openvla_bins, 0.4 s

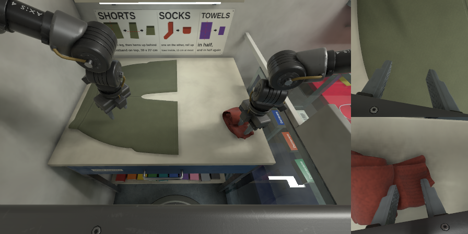R 289 44 622, 0 58 81, 28 78 -56, 36. L -226 -24 579, -17 47 87, 59 -66 47, 56. Base. Head 0 54. Camera 703, 0 -58 -81

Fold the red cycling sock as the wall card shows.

128 130 131 128 128 128 83 128 128 128 128 128 128 129 128 128 128 128 128
